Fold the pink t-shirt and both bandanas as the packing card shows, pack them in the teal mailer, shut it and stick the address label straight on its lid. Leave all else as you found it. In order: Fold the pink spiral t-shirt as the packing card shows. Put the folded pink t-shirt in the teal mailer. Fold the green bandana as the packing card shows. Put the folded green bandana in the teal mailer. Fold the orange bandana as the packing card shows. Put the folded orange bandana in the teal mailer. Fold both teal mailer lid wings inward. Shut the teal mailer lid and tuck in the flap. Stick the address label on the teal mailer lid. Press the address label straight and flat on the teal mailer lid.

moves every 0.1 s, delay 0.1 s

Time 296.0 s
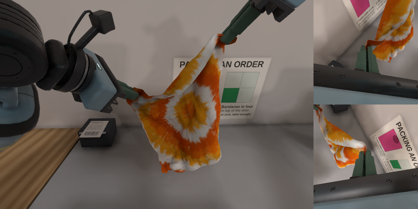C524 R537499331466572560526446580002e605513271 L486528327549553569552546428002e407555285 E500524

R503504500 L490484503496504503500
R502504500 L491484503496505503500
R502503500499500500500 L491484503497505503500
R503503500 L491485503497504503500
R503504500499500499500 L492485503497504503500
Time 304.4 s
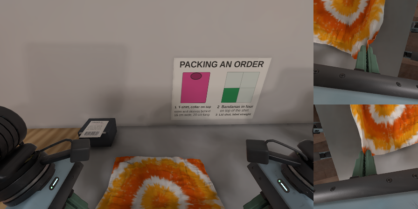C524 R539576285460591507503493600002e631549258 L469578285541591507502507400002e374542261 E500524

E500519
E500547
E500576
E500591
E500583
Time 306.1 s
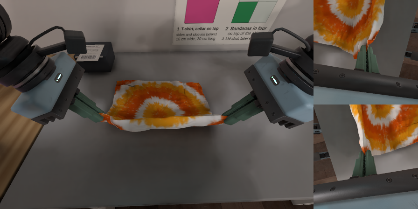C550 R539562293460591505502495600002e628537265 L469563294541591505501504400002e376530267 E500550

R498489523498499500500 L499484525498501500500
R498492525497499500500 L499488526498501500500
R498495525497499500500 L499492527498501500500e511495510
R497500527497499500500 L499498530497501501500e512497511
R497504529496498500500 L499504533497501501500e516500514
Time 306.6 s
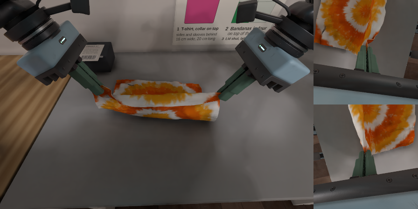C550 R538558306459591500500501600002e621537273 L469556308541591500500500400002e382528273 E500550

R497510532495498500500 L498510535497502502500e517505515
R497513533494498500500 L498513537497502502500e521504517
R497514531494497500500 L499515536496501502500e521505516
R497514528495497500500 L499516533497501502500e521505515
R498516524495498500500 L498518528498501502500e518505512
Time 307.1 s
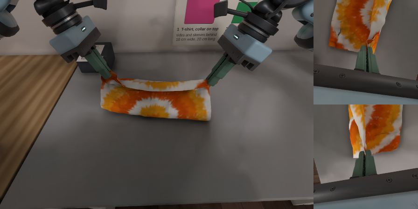C550 R536563323459591488495511599002e610539281 L468562327538592492497492400002e393531281 E500550

R498516521495498500500 L498518525498501502500
R498520518495498500500 L499522522497501502500
R498521517496498499500 L499524522
R498520516496498499500 L499524520498501501500
R498519514496498500500 L499523517
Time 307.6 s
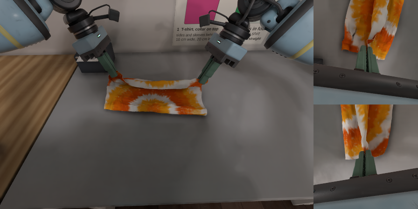C550 R535573334460589478491520597002e600543287 L467574340535593487495488401002e403536287 E500550

R499516511497499500500 L499519514499500501500
R499512508498499500500 L499514511499500501500
R499506504 L499507505
L500503501
hold
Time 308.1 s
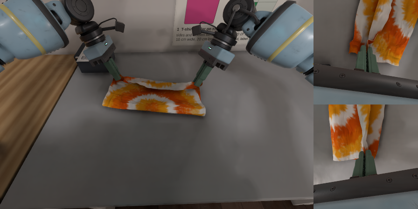C550 R534580339461588473489525596002e596545289 L467582346534593485494486401002e407539289 E500550

hold
hold
R501502500499500500500 L500502501
R501504499498499500500 L501504501
R500506498497499500500 L502505502
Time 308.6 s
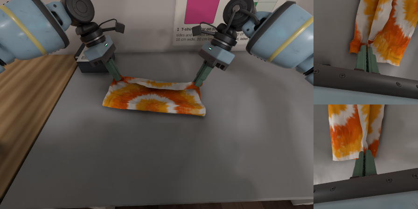C550 R534580338461588472489526596002e595546289 L467582346534593485494486401002e407539289 E500550

R500505498498499500507 L501504502500500500510
L501502501500500500508
R500500500 L500500501
hold
R500499500499500500510 L500499500500500500509
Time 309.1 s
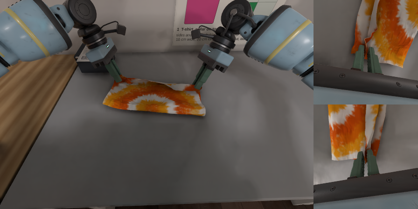C550 R534582338461587470488528595008e595546289 L467583347534593485495486401010e408540290 E500550

R500499501
R500499501500500500509 L500499501500500500512
R500499501
R500499503501500500504 L501499501500500500504
R500498507 L501497503501500501500
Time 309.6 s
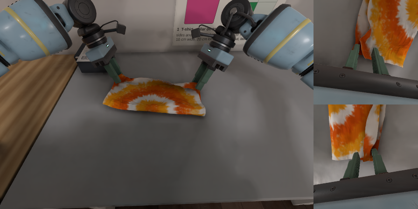C550 R534581339461587470488528595032e594546290 L467583347534593485495486401032e409540290 E500550

R500496511503501499504 L500494506501500501504
R500495515505502498500 L499492508502499501500
R500494518506503498504 L499490509504498502504
R500492517507503498500 L500488508505498502500
R501490513507503498500 L501487506505499502500
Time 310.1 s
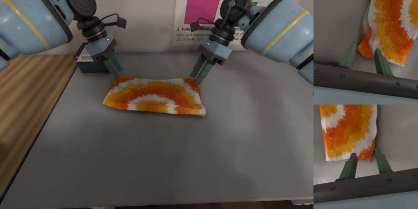C550 R534578347463590479492520598039e590542291 L467578351532594490497491400040e411536290 E500550

R501488507507503498500 L501485502506500502500e495489498
R502485501507503498500e512490496 L501484498507502501500e490487496
R504482497507502498500 L500481494508503501500
R505479495507502497503 L501479490508505501503
R506480494506502497500 L502480489508505501500
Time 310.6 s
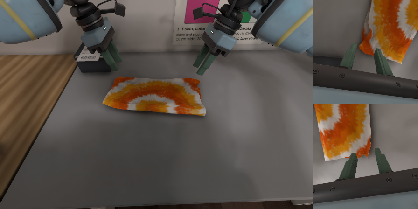C550 R536569347466594492497507600042e596537289 L468569349529596502493504400043e406530288 E500550

R506479494505502498500 L502481489508505501500
R505483495504502498500 L501484491507504501500
R503487496503501498500 L501487493505503501500
R501493498502501499500 L500493496503502501500
hold
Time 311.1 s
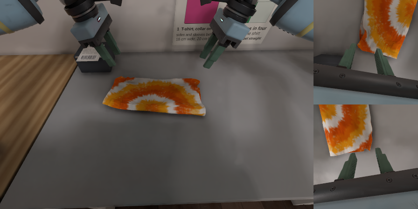C550 R538561345469595500501500600042e600533287 L468561345527596511486515402043e401527285 E500550

hold
hold
R500501500500497500500 L504501497500497500500
R500502499501494499500 L508501494500493499500
R500502499502491498500 L510502492500491499500
R500502499502490498500 L511502491501490500500
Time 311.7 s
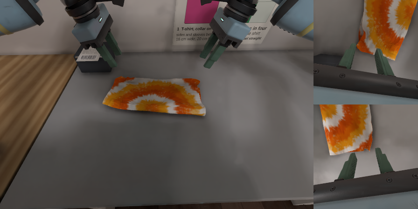C550 R538562344470595500495499600042e600533287 L470561343527595513492515401043e400527285 E500550

R500503499502489498500 L513503489501488500500e499494499
R501504498502488498500 L515503488501487499500
R500504498503487498500 L515503487501486499500
R500503499503486498503 L516503486501485499503
R500504499503485498500 L518503486501484499500
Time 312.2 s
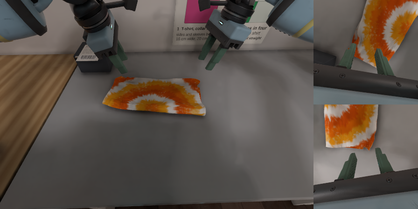C550 R538563344474597498473495596043e598533288 L478563337524595521516517403044e401524285 E500550

R500504498503485498500 L518504486501483499500
R500504498503485497500 L519504486501483499500
R500504499503485497500 L519504486501483499500
R500504499502485498500 L519505487501484499500e514492504
R500505498502485498500 L518505488501484499500
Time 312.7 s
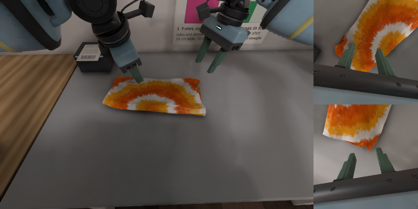C550 R538565343479598497446491584045e597534289 L488565329517594530546519413046e407521287 E500550

R500505498502486498500 L519504489501484499500
R500505498501486498500 L519505490501485499500
R500505498501486499500 L519506491501485498500
R499505498501486499500 L520506492501485498500
R498506497501486499500 L522507492501485497500
